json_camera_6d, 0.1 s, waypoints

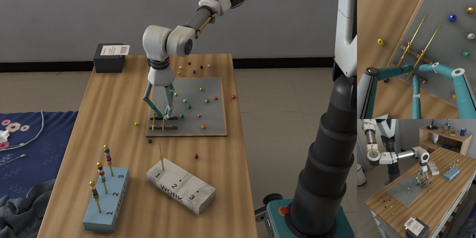R -49 -16 1345, 4 75 66, 100 -1 -4, 13, tips 0 -13 200, 11 7 200, -11 7 199. Base. Camera 1729, -4 -75 -66
{"arm": {"position": [-0.049, -0.016, 1.345], "rotation": [0.024, -0.661, 0.750, 0.999, -0.012, -0.043], "gripper": 0.013, "thumb": [0.000, -0.013, 0.200], "index": [0.011, 0.007, 0.200], "middle": [-0.011, 0.007, 0.199]}, "base": [0.000, 0.000, 0.000]}

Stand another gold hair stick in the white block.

{"arm": {"position": [-0.049, -0.008, 1.352], "rotation": [0.022, -0.662, 0.749, 0.999, -0.012, -0.040], "gripper": 0.012, "thumb": [0.000, -0.013, 0.200], "index": [0.010, 0.007, 0.200], "middle": [-0.010, 0.007, 0.199]}, "base": [0.000, 0.000, 0.000]}
